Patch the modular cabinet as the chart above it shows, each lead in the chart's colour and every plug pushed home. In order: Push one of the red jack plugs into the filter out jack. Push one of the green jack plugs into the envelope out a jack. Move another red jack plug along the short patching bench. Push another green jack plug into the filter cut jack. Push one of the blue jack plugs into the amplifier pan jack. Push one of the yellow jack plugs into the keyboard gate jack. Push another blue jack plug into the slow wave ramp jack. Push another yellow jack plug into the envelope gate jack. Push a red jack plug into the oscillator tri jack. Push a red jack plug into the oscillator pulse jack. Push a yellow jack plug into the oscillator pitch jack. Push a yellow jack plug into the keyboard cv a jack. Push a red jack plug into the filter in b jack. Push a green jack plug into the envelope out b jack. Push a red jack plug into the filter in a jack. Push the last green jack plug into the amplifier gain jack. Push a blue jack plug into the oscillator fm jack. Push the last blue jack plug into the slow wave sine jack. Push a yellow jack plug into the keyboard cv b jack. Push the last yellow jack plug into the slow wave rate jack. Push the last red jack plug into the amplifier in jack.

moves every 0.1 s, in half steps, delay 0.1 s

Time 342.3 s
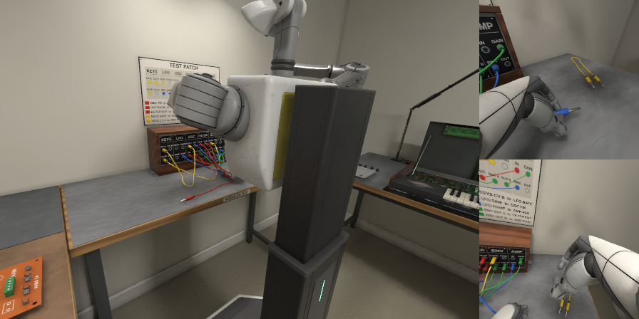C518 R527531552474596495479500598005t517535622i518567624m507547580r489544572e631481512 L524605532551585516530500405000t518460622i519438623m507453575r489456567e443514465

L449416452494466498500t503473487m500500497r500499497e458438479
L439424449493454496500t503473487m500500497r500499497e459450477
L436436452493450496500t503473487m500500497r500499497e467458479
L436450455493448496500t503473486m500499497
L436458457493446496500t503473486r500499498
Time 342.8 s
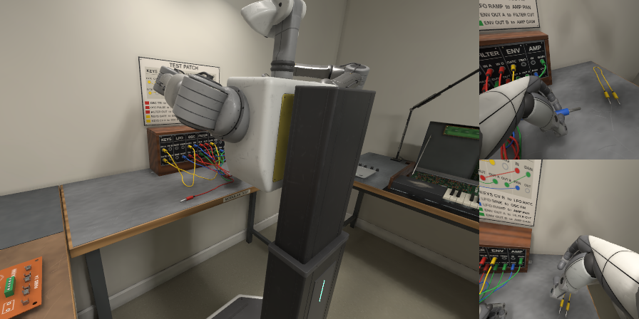C518 R527530552474596495479500598005t517535622i518567624m507547580r489544572e631481512 L511586522546584528557496418000t518460622i519438623m507453570r489455562e432500460

L439466460494444495500t503473486
L441472461494446495500t503473487m500499499r499498499
L441474461494446495500t503473487
L439476463495446493500t503473487
L438480464495446493500t503473486
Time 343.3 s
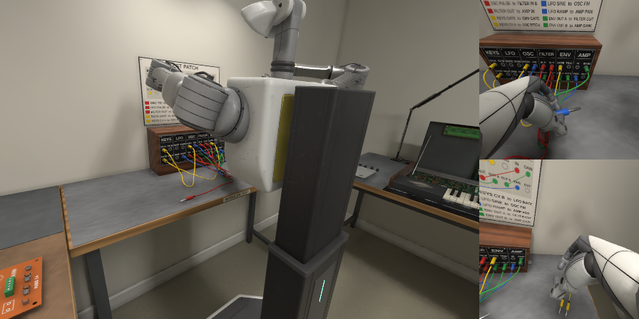C518 R527531552474596495479500598005t517535622i518567624m507547580r489544572e631482512 L494577513533584542588488454000t518460622i519438623m507452568r489453560e427496457

L437484466495446493500t503473486
L437486466498446493500t503473486
L434488469498444493500t503473487
L433494470499444492500t503473487
L429496469499444492500t503473487
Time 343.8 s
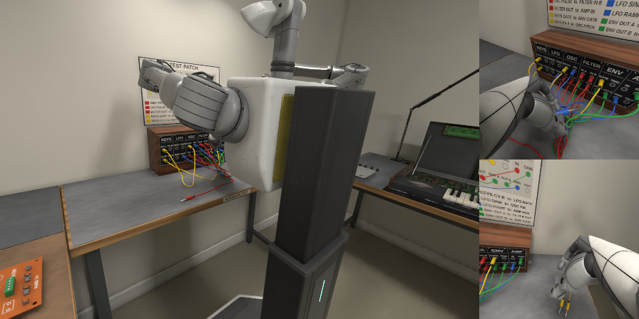C518 R527531552474596495479500598005t517535622i518567624m507547580r489544572e631482512 L477573505516584552598481500000t518460622i519438623m507451568r488453560e421496453

L424502471501446493500t503473486
L417506473502446494500t503473486e469500475
L411516477502448494500t503473486e468494472
L405526483502450494500t503473486e464504468
L405544493502460494500t503473486
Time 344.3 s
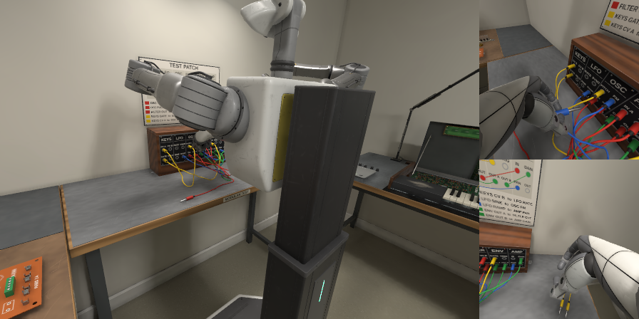C518 R527530552474596495479500598005t517535622i518567624m507547580r489544572e631481512 L456574499495582557585474545000t518460622i519438623m507451568r488453560e413498446

L408556505503472497500t503473486
L426560515t503473486
L447558520500496500500t503473487
L469546520t503473487
L484534515t503473486
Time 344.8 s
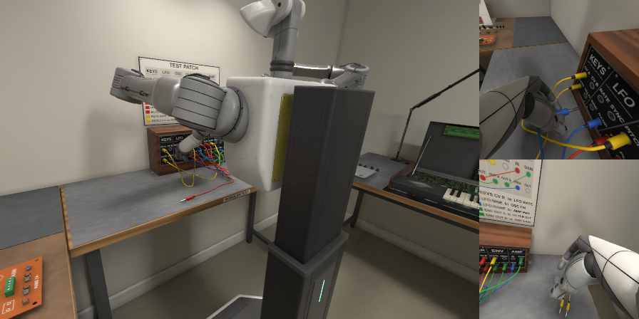C518 R526531552474596495479500598005t517535622i518567624m507547580r489544572e631482512 L434588502486582556573471562000t518460622i519438623m507451568r488453560e405506440

L494520510t503473486
L496510505t503473486
Lt503473487
Lt503473487
Lt503473487
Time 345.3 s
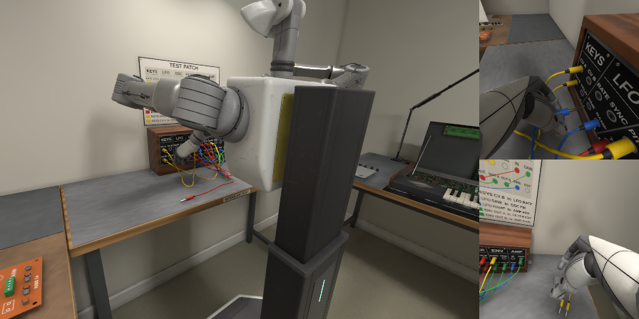C518 R527531552474596495479500598005t517535622i518567624m507547580r489544572e631482512 L432594505486582556573471562000t518460622i519438623m507451568r488453560e405510441

Lt503473486
Lt503473486
L496498505500498500500t503473486
L494498510500496500500t503473487
L491500513t503473487
L491500511500498500500t503473487
L491498508t503473486
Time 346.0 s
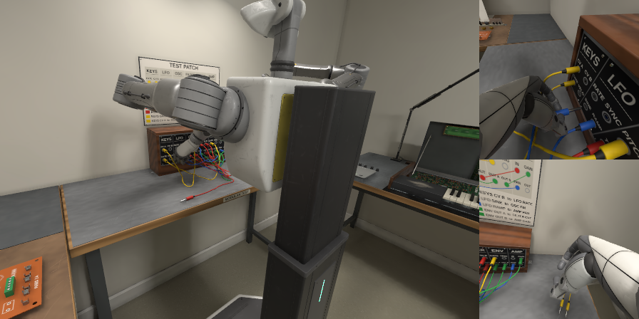C518 R527531552474596495479500598005t517535622i518567624m507547580r489544572e631482512 L431594507485582555572471563000t518460622i519438623m507451568r488453560e406510442

L492498506t503473486
L492498506t503473486
L495498503t503473487
Lt503473487
Lt503473487
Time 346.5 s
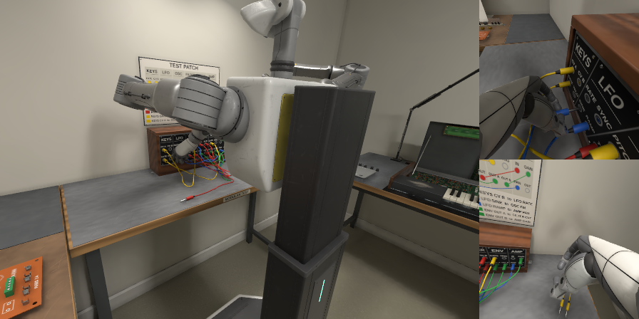C518 R527531552474596495479500598005t517535622i518567624m507547580r489544572e631482512 L429594509484582555571471564000t518460622i519438623m507451568r488453560e406510442

L500498497t503473486
Lt503473486
L498498499t504469484i506528480
L493498505t504467482i506530478
L488498511t504467481i507531477
L485498514t504467481
L484498515t504467481
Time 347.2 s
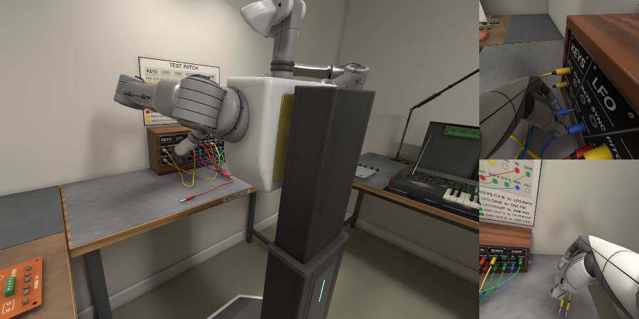C518 R527531552474596495479500598005t517535622i518567624m507547580r489544572e631482512 L427594511484582555571471564000t518460622i519438623m507451568r488453560e406510442

L481498518t504467481
L480498520t504467481
L480498520t504467481
L481498518t504467481
Lt504467481
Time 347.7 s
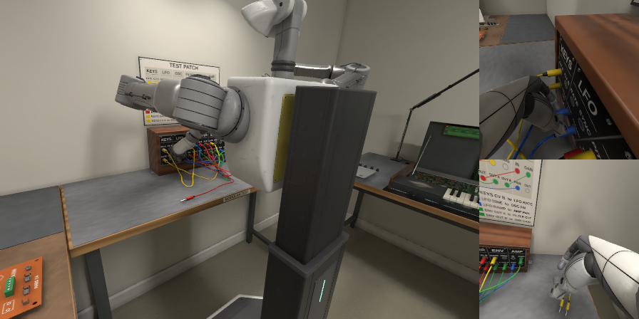C518 R527530551474596495479500598005t517535622i518567624m507547580r489544572e631481512 L424594515485582555571471564000t518460622i519438623m507451568r488453560e407511442

Lt504467482
Lt504467482
Lt504467482
Lt503474487i505525484
R502498504500508500500 L495498503t501491497i502509496
R505498510500516500500 L500498497500500500500t500501500i500500501
R508508515500526500500 L501498496i500499500
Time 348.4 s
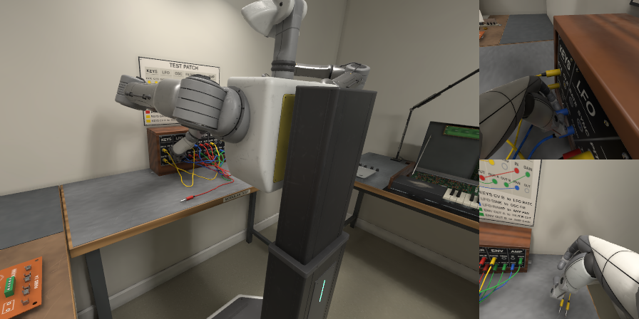C518 R527530552474596495481500598005t517535622i518567624m507547580r489544572e631481512 L424594515484582555572471564000t518460622i519438623m507451568r488453560e407511442

R514518518500536503500 Lt500501500
R517526517500548503500 L501490493i500500499
R518530519500558503500 L503480484t500501500i500499500
R514532518502562501500 L502464470i499499499
R512530516503564503500 L503452454m500501504r500501503
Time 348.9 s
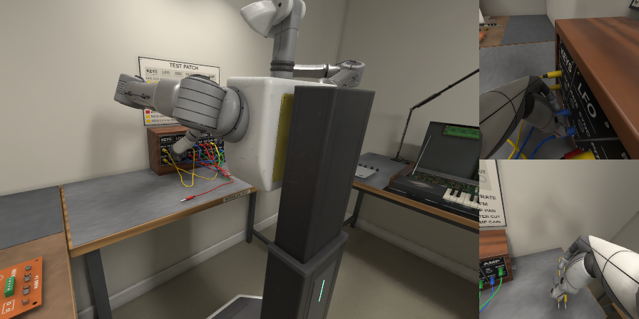C518 R530536558472596504517501599005t517535622i518567624m507547580r489544572e626477515 L424592514485582555572471564002t518462622i519436623m507451568r488453560e406509442

R512528513503564503500 L494440437497506500500t500501500i500499500m500501506r501503507
R511528512503562503500 L485430423494514500500t500501500i500499501m500500506r501503507
R509526511502562501500 L473422410490524502500t500501500m500500507r500502507
R509526511503562500500 L462420400489534504500t500501500m500499504
R508526512503562500500 L455424399486542504500m500500502r500500503
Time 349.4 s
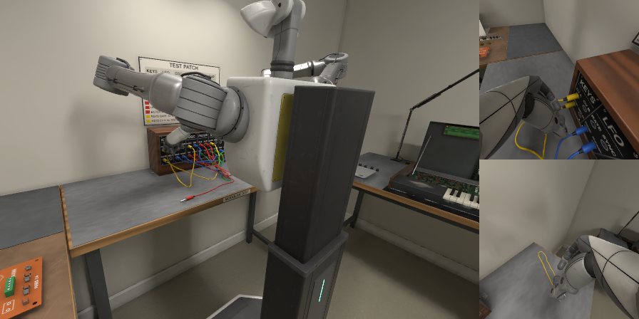C518 R534544563476595521567501574005t517535622i518567624m507547580r489544572e610469524 L422576498489584554578473557004t517464622i519434623m507452575r489456568e397496428

R506526511504562501500 L451426401483548504500m499500502
R508524512504564501500 L447428403481552507500
R508524512504562501500e425500528 L444430403482552508500r500500501
R506524511503562500500e429506526 L443432405485552511500m500500502
R506524511503562500500e434514524 L441432403485554514500
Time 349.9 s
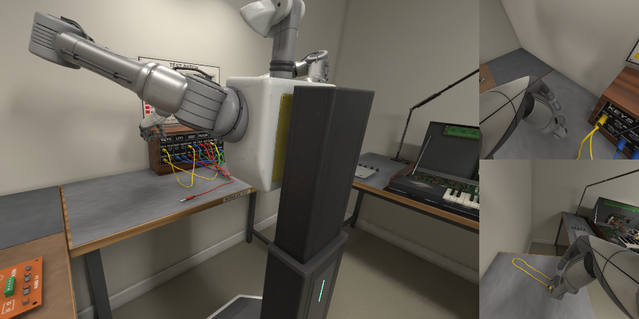C518 R537551568490594534596500527005t517535622i518567624m507547580r489544572e591468532 L410558473505590543596484522005t517464622i519434624m506453578r489456571e386479391

R506524511503562500500e442520524 L440436402485552514500
R506524511506562500500 L440436405488550514500m500500501
R506524511506562500500 L439436406489544512500
R507526514503562500500 L437438408492540512500
R507526514503562500500 L444446416494532510500
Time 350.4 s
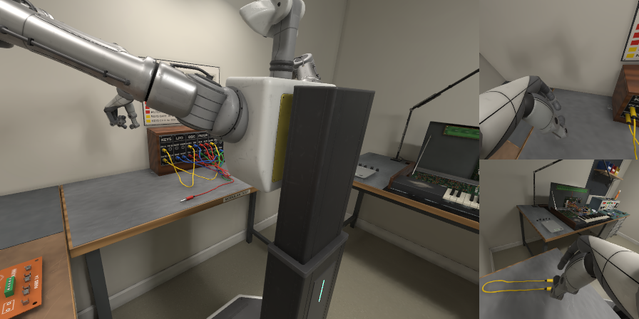C518 R539558571511592537596500471005t517535622i518567624m507547580r489544572e578473537 L394542448510595529598496479005t517464622i519434624m507453580r489456571e391476345

R508526515504560498500 L453456429496522507500
R508526515503560497500 L467468450
R508526515503560497500 L476476463499504502500
R508526515503562497500e477538511 L487486478
R508526515504560498500 L493492486
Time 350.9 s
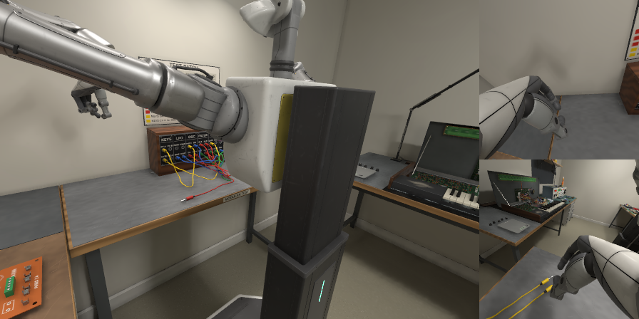C518 R541564574532591527566499424005t517535622i518567624m507547580r489544572e570483542 L382531431510597524593500463005t517464622i519434624m507453580r489456571e402480322

R509526514504560498500 L500496494
R509526514501560498500
R511528515501560498500
R511528515500562497500
R509528514500562497500
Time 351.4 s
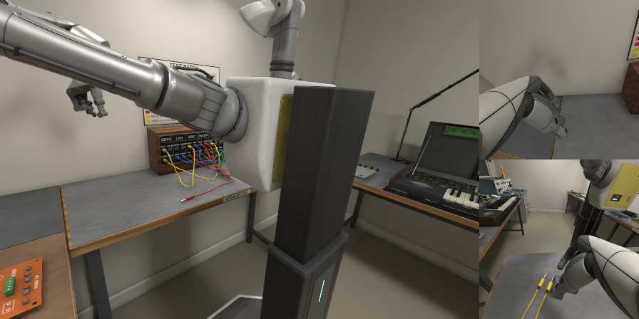C518 R543572578544590507515500401005t517535622i518567624m507547580r489544572e567495545 L381530430509597524593500463005t517464622i519434624m507453580r489456571e403481320

R509530514501560496500
R511530512501560496500
R511530512500562497500
R512532513500562497500
R514534512500560497500
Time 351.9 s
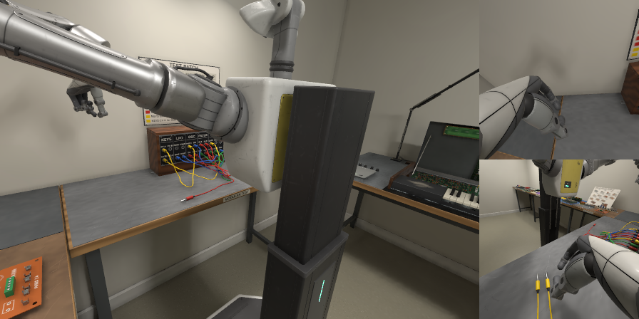C518 R545579581544588480460500408005t517535622i518567624m507547580r489544572e569509547 L381530430509597524593500463005t517464622i519434624m507453580r489456571e403481320

R514536512498560499500
R513538509498562499500
R513542509498562499500
R515542508498560499500e543530493
R512542505498554499500e541518493
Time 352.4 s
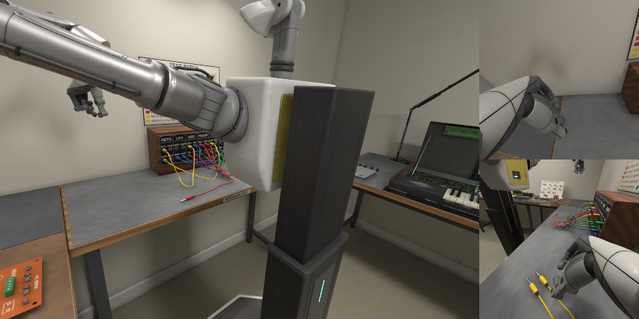C518 R547589583529586458418500443005t517535622i518567624m507547580r489544572e577522546 L381530430509597524593500463005t517464622i519434624m507453580r489456571e403481320

R510538501498546499500e540508490
R505530497500534500500e536508492
R504522495502524501500
R501514496502514501500
R501506496500508500500
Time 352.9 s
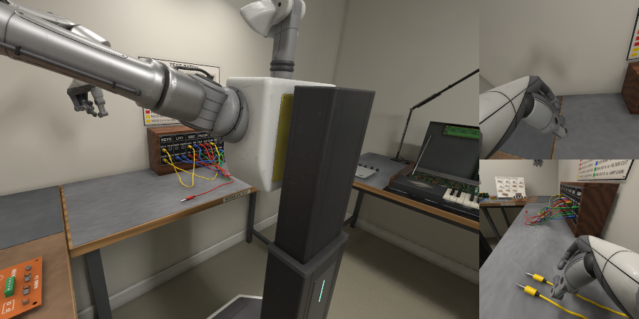C518 R549599584512585448403500477005t517535622i518567624m507547580r489544572e587525544 L381530430509597524593500463005t517464622i519434624m507453580r489456571e403481320

R501502496
hold
R500498497502500501500
R500498497
hold
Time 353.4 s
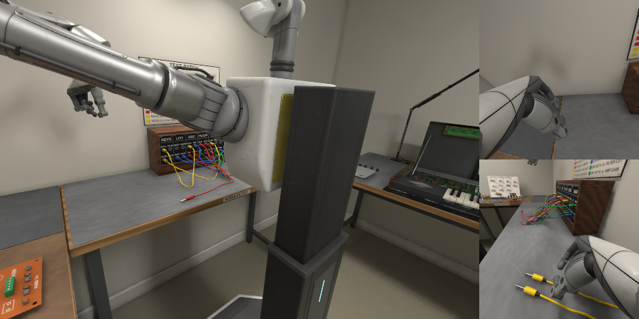C518 R549600584510585448402500481005t517535622i518567624m507547580r489544572e589525543 L381530430509597524593500463005t517464622i519434624m507453580r489456571e403481320

hold
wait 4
R503502484500500497500
R505508467501502493500
R508518454502504486500
R509528447504506480500
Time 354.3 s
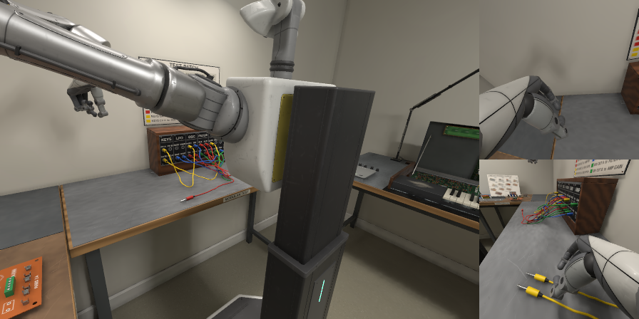C518 R549601581512585448402502481005t517535622i518567624m507547580r489544572e592522543 L381530430509597524593500463005t517464622i519434624m507453580r489456571e403481320

R506538454505506483500
R505542467502504489500 L501500498
R505536483501502493500
R502524491
R500512497
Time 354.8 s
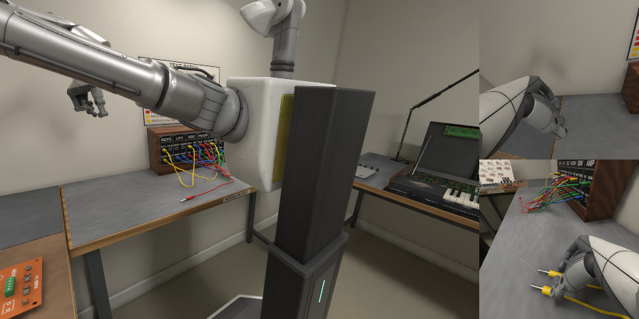C518 R551610572521583449402515485005t517535622i518567624m507547580r489544572e597518541 L381531430509597524593500463005t517464622i519434624m507453580r489456571e403481320

hold
R497498497
R495498496
R493500496500502503500
R490500496499506504500
